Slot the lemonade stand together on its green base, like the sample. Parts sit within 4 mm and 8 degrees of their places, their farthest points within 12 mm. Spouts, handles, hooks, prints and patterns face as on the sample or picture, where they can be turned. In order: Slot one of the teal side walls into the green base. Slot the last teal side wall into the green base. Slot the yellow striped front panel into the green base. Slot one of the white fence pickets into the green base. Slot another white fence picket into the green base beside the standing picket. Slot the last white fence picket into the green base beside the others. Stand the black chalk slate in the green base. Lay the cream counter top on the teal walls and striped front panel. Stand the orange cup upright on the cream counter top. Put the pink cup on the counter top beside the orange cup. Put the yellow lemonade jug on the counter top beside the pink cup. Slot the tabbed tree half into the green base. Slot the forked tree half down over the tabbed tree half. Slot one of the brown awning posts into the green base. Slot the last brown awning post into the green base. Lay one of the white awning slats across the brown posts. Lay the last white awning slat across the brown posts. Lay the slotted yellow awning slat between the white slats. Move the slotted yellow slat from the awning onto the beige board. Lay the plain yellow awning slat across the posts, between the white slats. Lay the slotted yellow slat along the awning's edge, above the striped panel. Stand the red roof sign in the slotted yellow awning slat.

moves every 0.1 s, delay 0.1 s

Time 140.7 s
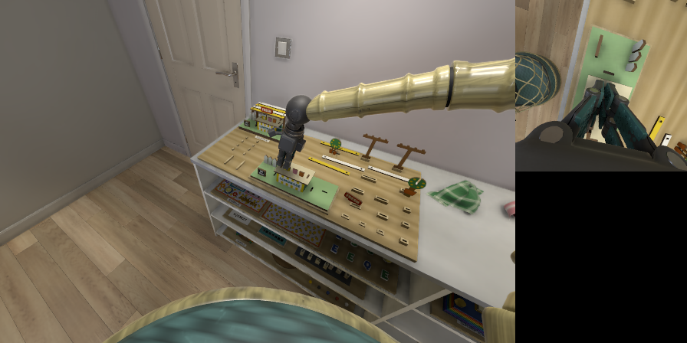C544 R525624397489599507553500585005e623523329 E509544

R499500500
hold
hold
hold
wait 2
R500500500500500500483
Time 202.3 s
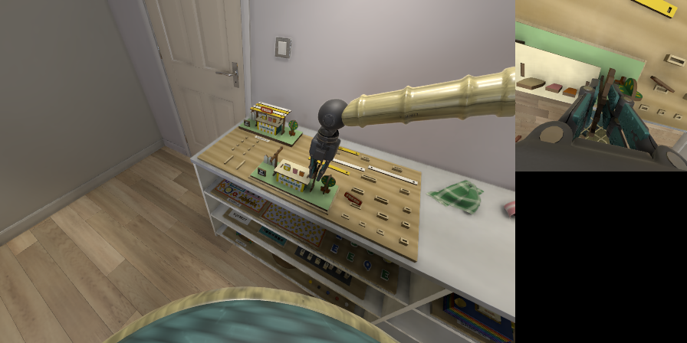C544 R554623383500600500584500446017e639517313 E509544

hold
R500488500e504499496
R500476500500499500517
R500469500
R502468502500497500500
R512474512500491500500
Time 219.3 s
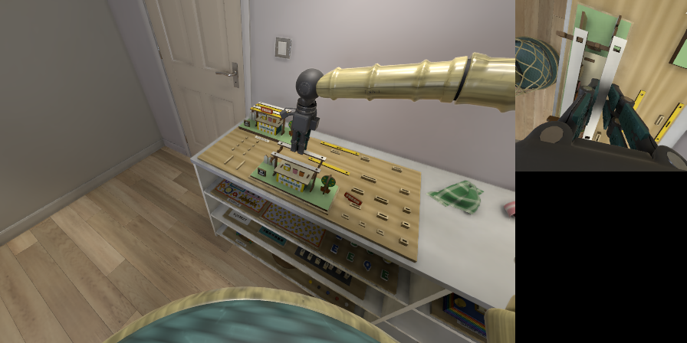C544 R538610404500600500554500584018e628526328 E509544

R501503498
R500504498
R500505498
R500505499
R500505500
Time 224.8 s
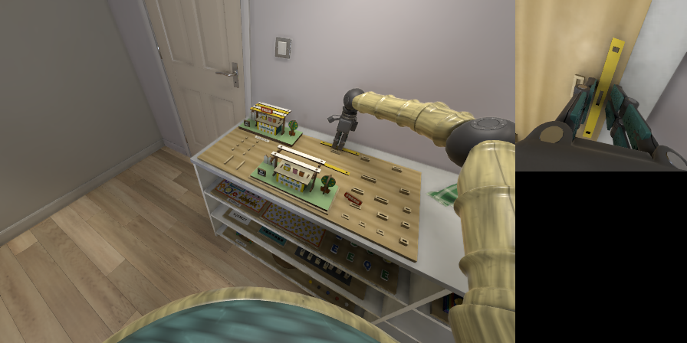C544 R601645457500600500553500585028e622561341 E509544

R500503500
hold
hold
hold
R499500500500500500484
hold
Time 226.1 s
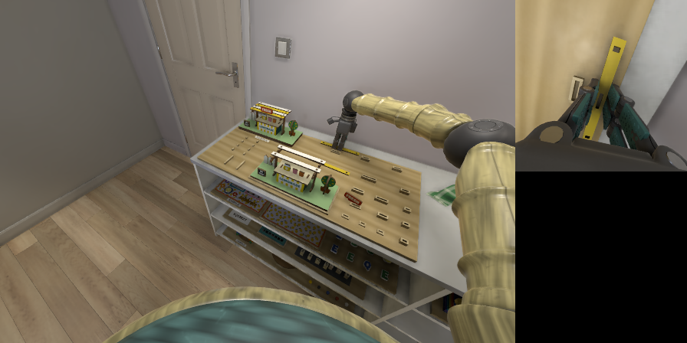C544 R601645457500600500553500585018e622561341 E509544

R493454495
R490453491
R486456488
R481460484
R476464480
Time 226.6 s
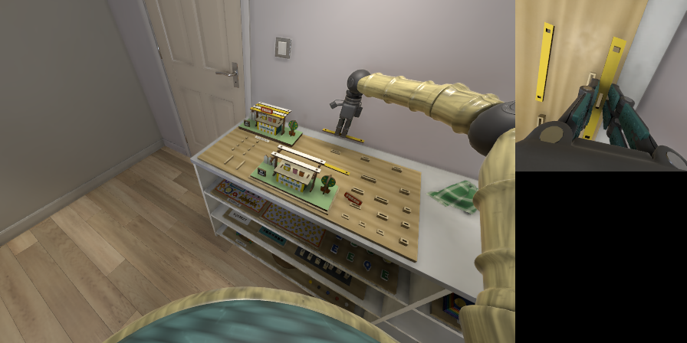C544 R597623454500600500553500585018e625548337 E509544

R471470474
R466475471
R462481468
R459487465
R456493463
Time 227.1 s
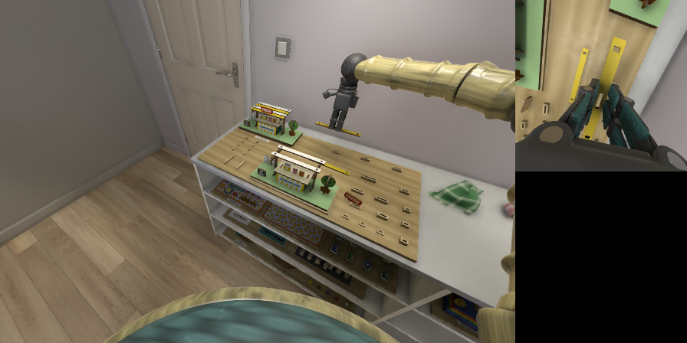C544 R581607440500600501553499585018e630535330 E509544

R456496462
R455499461
R454501461
R455502461
R455502462
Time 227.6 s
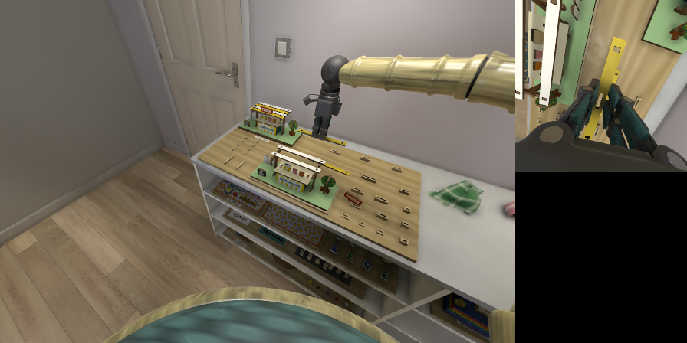C544 R558605419500600501553499585018e632528325 E509544

R459503465e494495502
R464504469e494497503
R471505476
R478506482
R486508489
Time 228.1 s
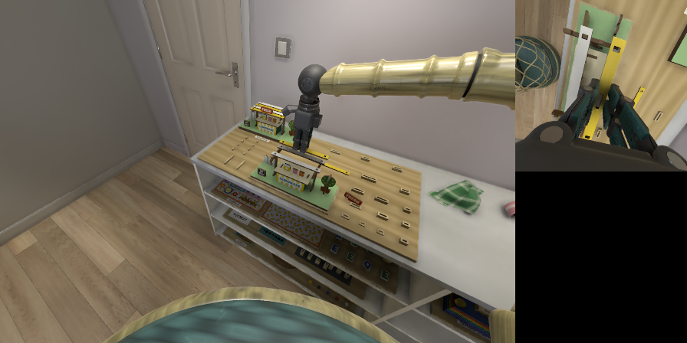C544 R537607401500600500553500585018e628524326 E509544

R494509495
R499506499
hold
hold
R499499500
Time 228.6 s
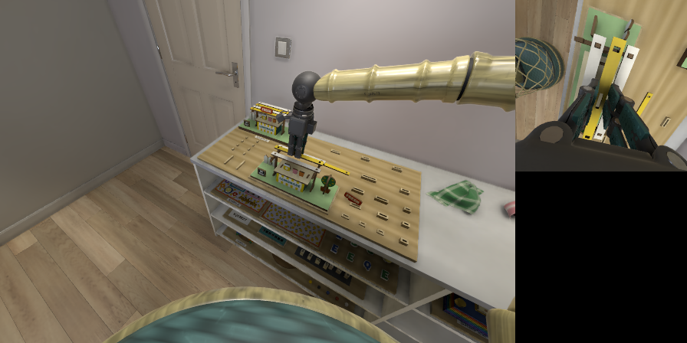C544 R535610398500600500553500585018e628524327 E509544

hold
R500501500
R501502499
R500503498
R500503499
R500504499
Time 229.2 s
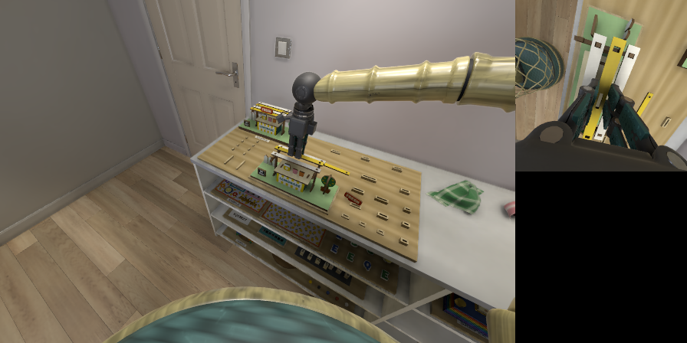C544 R535610398500600500553500585018e628525327 E509544

R500505500
hold
R499501500
hold
hold
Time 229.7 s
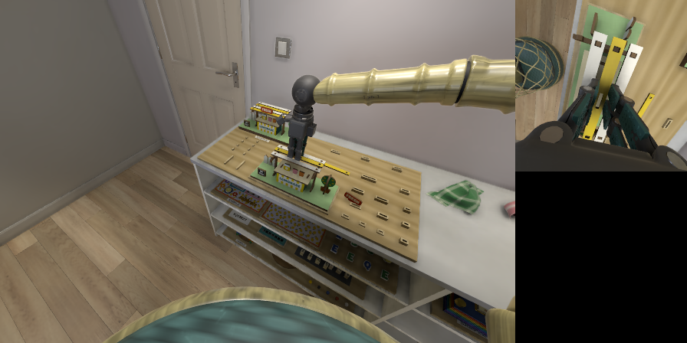C544 R535612398500600500553500585018e628525327 E509544

R500500499500501500510
R500500499500501500508
hold
hold
hold
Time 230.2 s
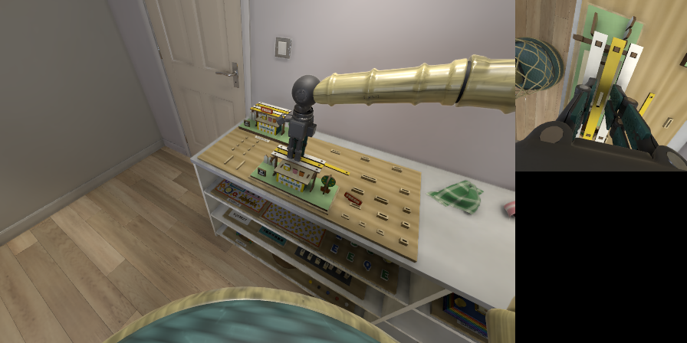C544 R535612398500600500554500584026e628525327 E509544

hold
R501491499503497498489
R504483498507494496500
R510480493513490493500
R517484488519487491500
R521489486522485490500
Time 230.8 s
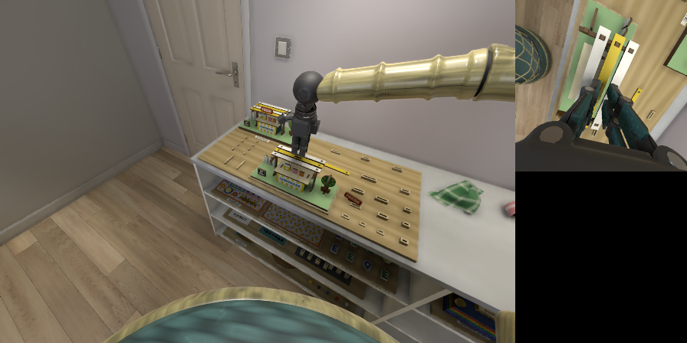C544 R539605395508598519541479589015e632517320 E509544

R521493486523484491500e525490470
R519497487524484492500e529499470
R518498488525484494500e531505469
R518498488525484495500e535514468
R518498488525484497500
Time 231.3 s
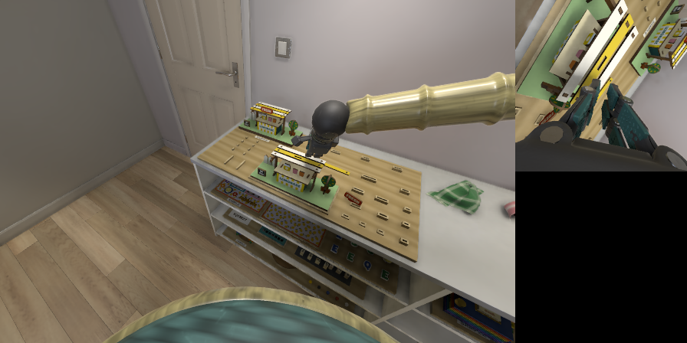C544 R550603388508578562510437577015e648518303 E509544

R517500489525484499500
R517502489525484500500
R516504489525485501500
R515506489524485503500
R514508490522486504500
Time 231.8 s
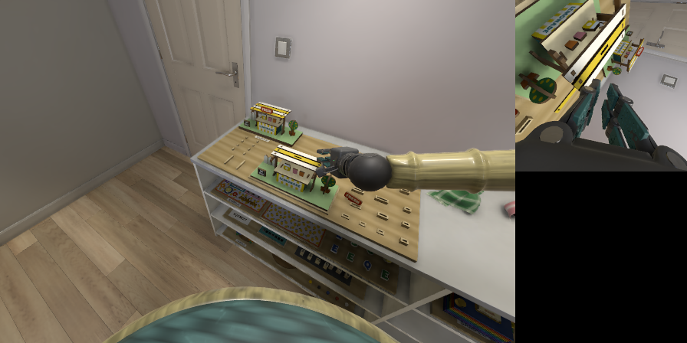C544 R557604383487546588494411546015e666535286 E509544

R513511491520487504500
R511513493518488505500
R508516495517489505500
R506518497515490505500
R505519498513491505500
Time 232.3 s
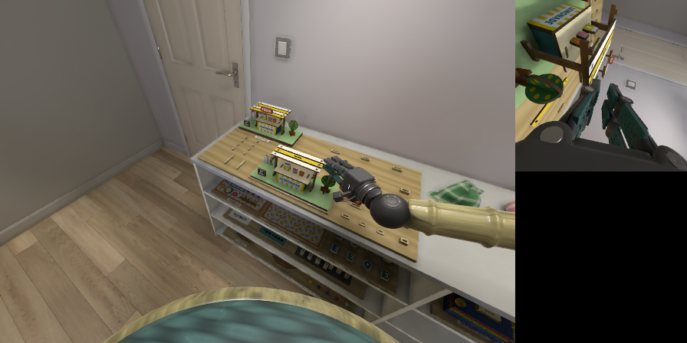C544 R562611378462510592496401510015e681567263 E509544

R504518499509494504500
R501516499505496502500
R500509501
hold
hold
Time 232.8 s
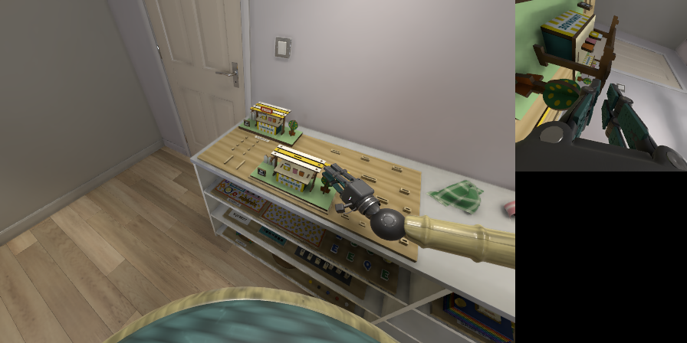C544 R564617377456501590500400501015e681574261 E509544

hold
R499500504
R498500508
R497500510
R497500510e497504508
R497500508e497504508
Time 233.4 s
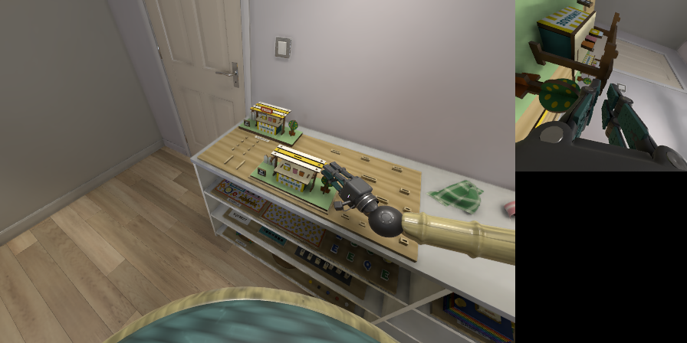C544 R563617380456501590500400501015e681574264 E509544

R498500506
hold
hold
hold
R500500500500500500485
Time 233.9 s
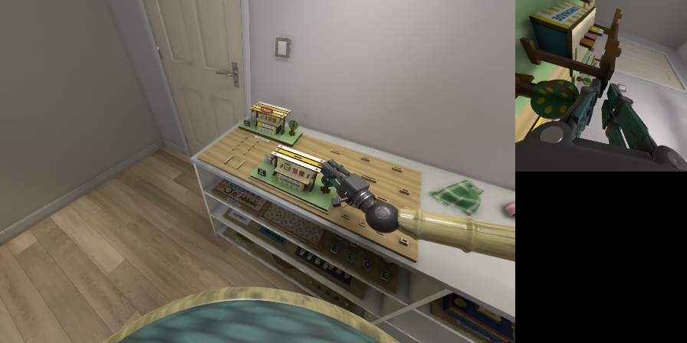C544 R562617383456501590500400501015e680574266 E509544

hold
R499500500
hold
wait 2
R499499500
hold
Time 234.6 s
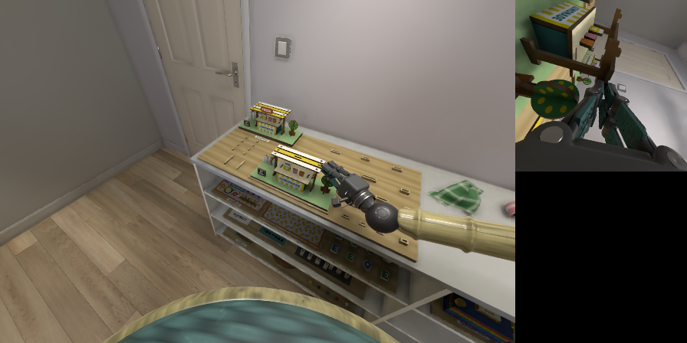C544 R562617383456501590500400501005e680574266 E509544

R499497500
R500496500
R500496500
R500496499
hold
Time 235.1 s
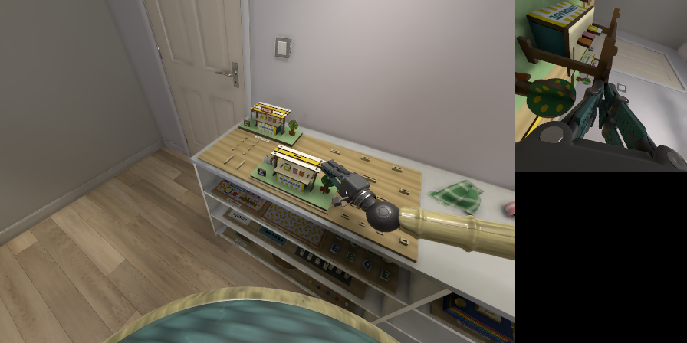C544 R562616383456501590500400501005e680574266 E509544

R499498500
hold
hold
R500495500
R499491499
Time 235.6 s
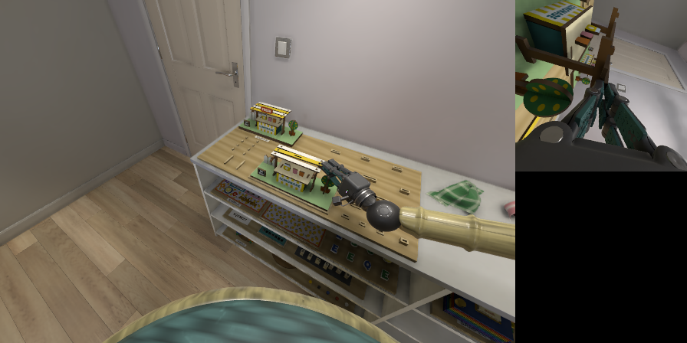C544 R562615383456501590500400501005e680573266 E509544

R498489498
R497489497
R495492492
R491494487
R489497484
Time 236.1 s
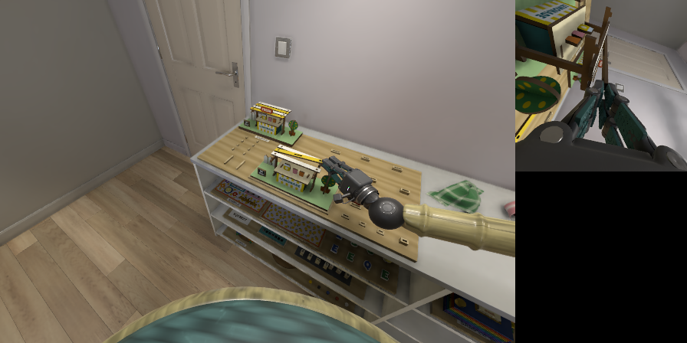C544 R561611381457501590499400501005e681571264 E509544

R488499483501499501500
R489501484
R490502486
R493505490
R495507494
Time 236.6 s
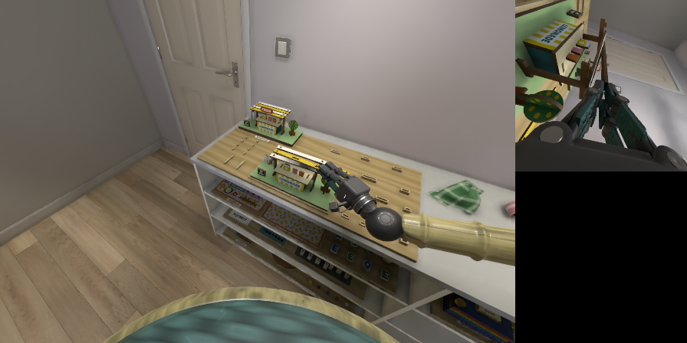C544 R556610373457500590500400500005e680572265 E509544

R497508497
R499508499
R499505499
hold
R499502499
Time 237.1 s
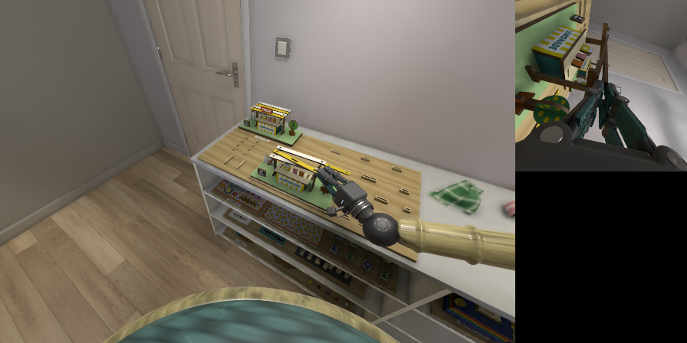C544 R555613372457499590500400499005e680574266 E509544

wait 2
R500501501
R502500503
R504500505
R505499508
R506500510
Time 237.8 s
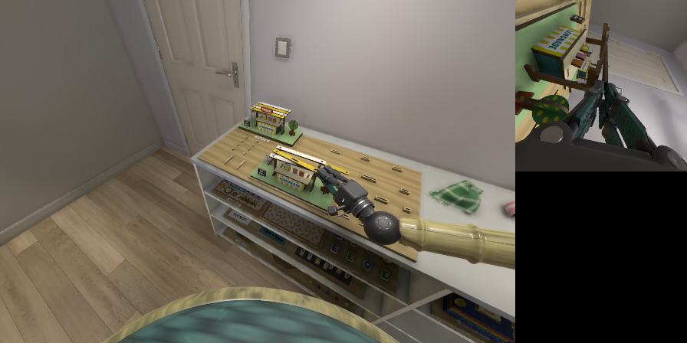C544 R556613373456500590500400500005e680573265 E509544

R507501510
R505502507
hold
hold
hold
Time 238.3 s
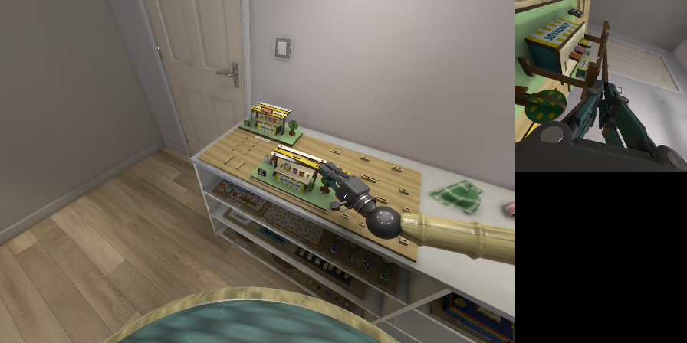C544 R558612376455500589501400500005e681573265 E509544

R501502502
R501501502
R501499502
R501499501
hold
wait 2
